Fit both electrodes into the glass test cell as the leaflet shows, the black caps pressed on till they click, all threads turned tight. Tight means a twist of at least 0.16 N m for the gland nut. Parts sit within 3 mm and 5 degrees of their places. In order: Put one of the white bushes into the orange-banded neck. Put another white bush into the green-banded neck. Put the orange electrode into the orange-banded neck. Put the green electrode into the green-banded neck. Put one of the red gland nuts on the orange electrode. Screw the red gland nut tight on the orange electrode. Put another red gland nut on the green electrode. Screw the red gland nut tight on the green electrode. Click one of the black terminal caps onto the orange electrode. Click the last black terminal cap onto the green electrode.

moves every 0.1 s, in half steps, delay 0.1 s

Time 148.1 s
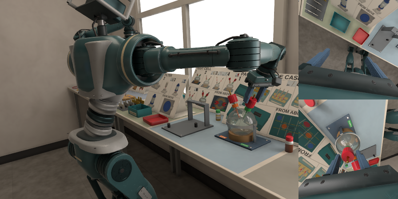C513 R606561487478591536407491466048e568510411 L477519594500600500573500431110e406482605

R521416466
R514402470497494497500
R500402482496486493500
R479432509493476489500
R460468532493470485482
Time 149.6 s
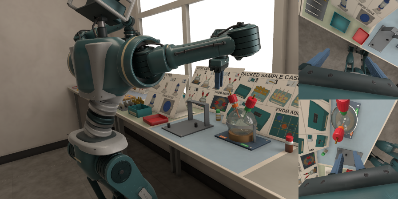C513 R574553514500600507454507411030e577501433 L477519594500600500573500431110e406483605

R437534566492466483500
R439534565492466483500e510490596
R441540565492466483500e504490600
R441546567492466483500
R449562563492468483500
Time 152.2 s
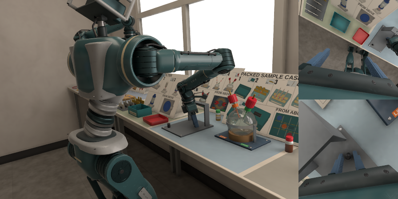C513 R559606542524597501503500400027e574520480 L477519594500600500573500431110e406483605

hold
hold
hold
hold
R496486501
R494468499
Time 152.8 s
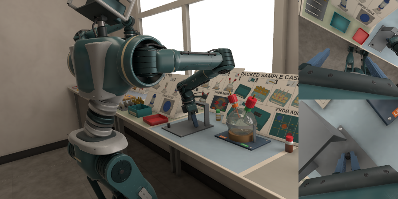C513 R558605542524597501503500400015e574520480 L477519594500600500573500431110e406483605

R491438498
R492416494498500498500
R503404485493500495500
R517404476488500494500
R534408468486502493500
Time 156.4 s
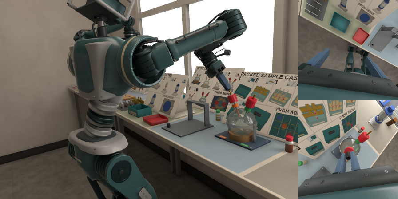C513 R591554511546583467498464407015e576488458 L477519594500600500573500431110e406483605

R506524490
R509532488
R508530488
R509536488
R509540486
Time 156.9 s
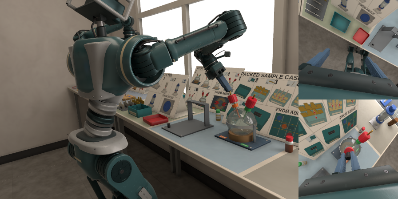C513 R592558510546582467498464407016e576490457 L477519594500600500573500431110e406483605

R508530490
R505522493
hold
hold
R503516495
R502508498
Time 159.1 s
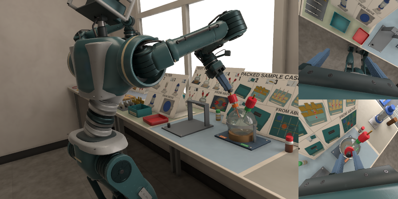C513 R590552513544584467498464407030e575488459 L477519594500600500573500431110e406483605

R432500544509500510500
R420540545512502516500
R413560542515502519500e501522539
R413562542515502519500e499524541
R411562543514502517500e498528544
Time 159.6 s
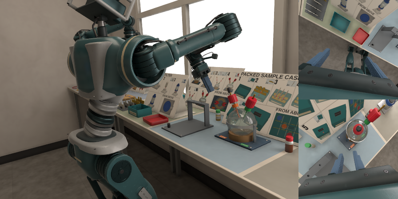C513 R570560524532591476501474403030e575491469 L477519594500600500573500431110e406483605

R410562545515502519500
R412560545515502519500
R412560545515502519500
R412558545515502519500
R412558545515502519500
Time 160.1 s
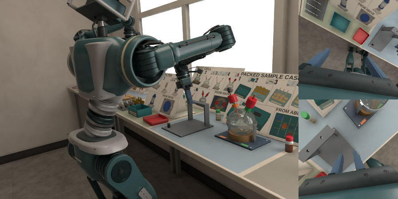C513 R546576536517598487503486401030e573501481 L477519594500600500573500431110e406483605

R412558545514502517500
R414560544514502517500
R421562541514502517500e481546541
R430562534512502516500
R458554522
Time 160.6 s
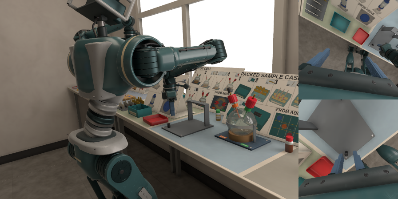C513 R524594547501600499502499400030e569514492 L477519594500600500573500431110e406483605

R485542507503500503500
R500524500
hold
hold
hold
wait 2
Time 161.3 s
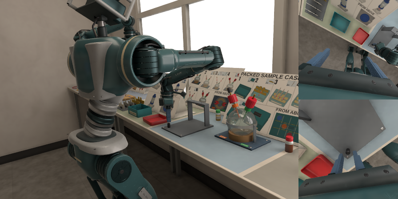C513 R523598548500600500502500400030e568517493 L477519594500600500573500431110e406483605

R500516500
R498530500
R498538500
R500536500
R500522500
hold
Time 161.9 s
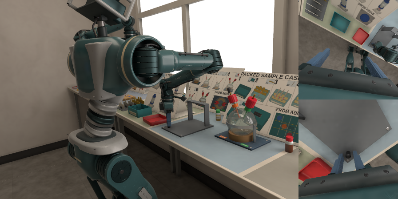C513 R523606548500600499502499400030e566522494 L477519594500600500573500431110e406483605

hold
R500500500500500500470
hold
hold
hold
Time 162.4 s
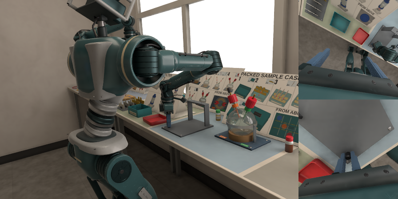C513 R523606548500600500502500400015e566522494 L477519594500600500573500431110e406483605

hold
hold
R500484500
R502464500
R507436496502500502500
R516414488
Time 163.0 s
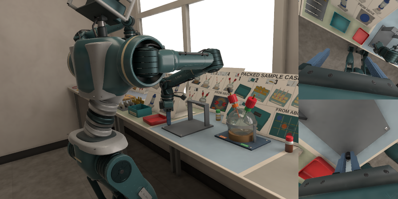C513 R524599547500600500502500400015e568518492 L477519594500600500573500431110e406483605

R532408476502500502500
R547416465505500503500
R563434451507500505500
R573448442509500504500e534468390
R576458439508500506500e527476383
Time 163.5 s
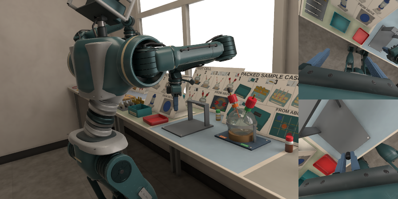C513 R537579537497600506502506400015e577507472 L477519594500600500573500431110e406483605

R578460439508500506500
R578462439510500506500
R578464437509500504500
R578462439507500505500
R578462437507500505500
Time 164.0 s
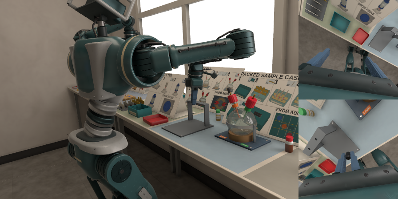C513 R559568520490598515502515401015e579505441 L477519594500600500573500431110e406483605

R580462437509500504500
R578462437509500504500
R580462439508500506500
R578462439508500506500
R578462439507500505500
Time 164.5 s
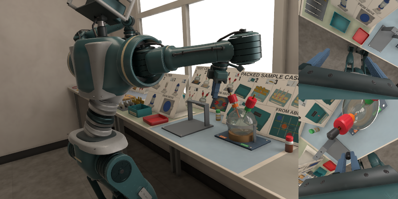C513 R579558504484596524501524403015e572507418 L477519594500600500573500431110e406483605

R578462437507500505500e476498456
R578462437510500506500
R578462437510500506500
R578462437508500506500
R578464439507500505500
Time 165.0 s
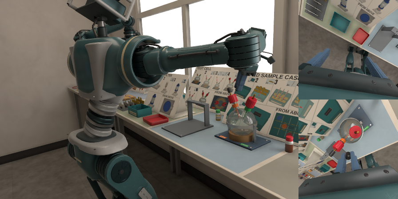C513 R598548489479593531500532405015e568508410 L477519594500600500573500431110e406483605

R573472444507502505500
R565484452507502505500
R536506477505500503500
R508524500
R496522509
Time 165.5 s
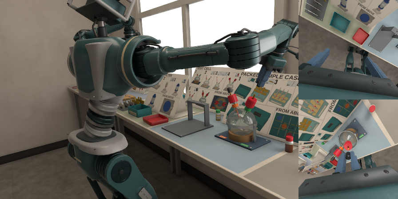C513 R610547480476590536498537407015e568508410 L477519594500600500573500431110e406483605

R497508505
hold
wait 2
R497512505
R495522507
R494528510500500502500
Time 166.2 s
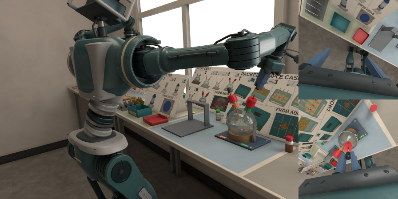C513 R609550482477590536498536407015e568509410 L477519594500600500573500431110e406483605

R492528510
R494524510
R495520507
R495518507
R494520508
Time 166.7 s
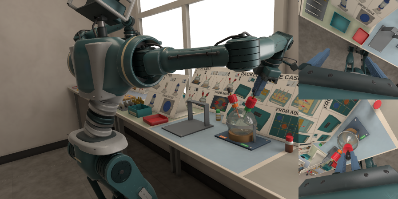C513 R608556484476590536498537407015e568510411 L477519594500600500573500431110e406483605

R494520510
R492528510
R491534512
R491536514e501496506
Re503496505
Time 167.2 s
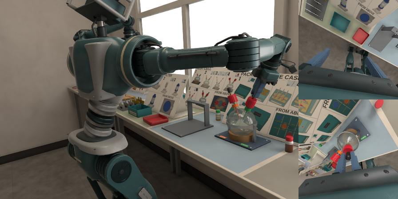C513 R607558485477590537498537407016e568510411 L477519594500600500573500431110e406483605

R494526508
hold
hold
R495516503
R498510500
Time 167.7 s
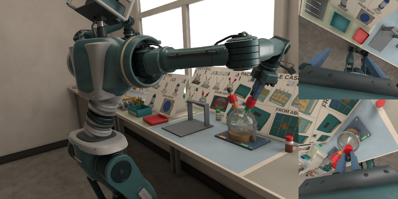C513 R607558485477590537498537407015e568509411 L477519594500600500573500431110e406483605

R500502498
R500496498
R500496498
hold
hold
R502496498500498500512
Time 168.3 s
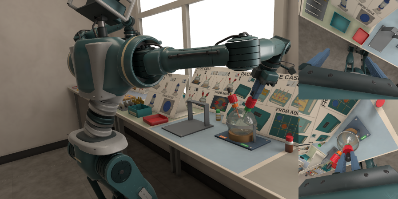C513 R607558485476590536498536407015e568509411 L477519594500600500573500431110e406483605

hold
R500498500
hold
hold
hold
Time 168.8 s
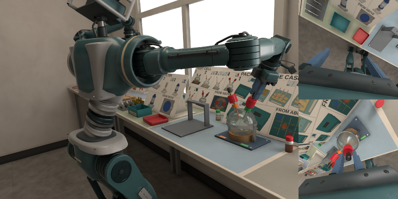C513 R608557485476590536499537407027e568509411 L477519594500600500573500431110e406483605

R503488495500500500523
R508472488500502500540
R514448478500502500540
R518430471500500500540
R522418468500500500540
R522420468498500500540
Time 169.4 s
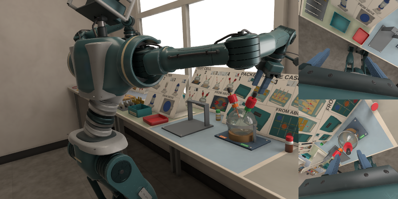C513 R611543479476590536498537407066e568507411 L477519594500600500573500431110e406483605

R517438476498500500540
R511460485500500500535
R505482493
hold
hold
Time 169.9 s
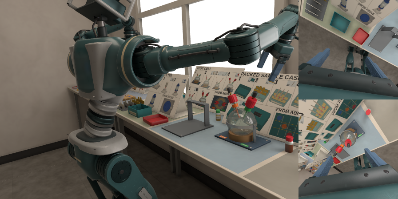C513 R613533475476590536498537407107e569505412 L477519594500600500573500431110e406483605

hold
hold
hold
hold
hold
